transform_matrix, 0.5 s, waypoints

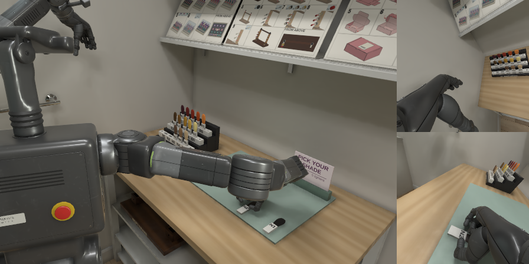R 51 -609 21, -10 33 -94, 94 35 2, 16, tips 17 25 106, 17 69 108, 7 43 74, -10 40 66, -21 39 59. L 509 -122 509, 7 -4 -100, -86 50 -8, 96, tips 15 12 123, 21 -106 124, 4 -106 125, -13 -107 122, -28 -104 102. Base. Camera -660 -179 650, 87 -30 -39, -31 -95 3
right matrix: -0.336 0.937 -0.101 0.051 0.878 0.350 0.328 -0.609 0.342 0.021 -0.939 0.021; gripper: 0.016; thumb: 0.017 0.025 0.106; index: 0.017 0.069 0.108; middle: 0.007 0.043 0.074; ring: -0.010 0.040 0.066; little: -0.021 0.039 0.059
left matrix: -0.500 -0.863 0.071 0.509 -0.866 0.499 -0.036 -0.122 -0.004 -0.079 -0.997 0.509; gripper: 0.096; thumb: 0.015 0.012 0.123; index: 0.021 -0.106 0.124; middle: 0.004 -0.106 0.125; ring: -0.013 -0.107 0.122; little: -0.028 -0.104 0.102
base: 0.000 0.000 0.000

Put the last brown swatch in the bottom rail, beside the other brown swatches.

right matrix: -0.340 0.935 -0.102 0.051 0.876 0.355 0.327 -0.609 0.342 0.022 -0.939 0.006
left matrix: -0.500 -0.863 0.069 0.509 -0.866 0.499 -0.036 -0.123 -0.003 -0.078 -0.997 0.509
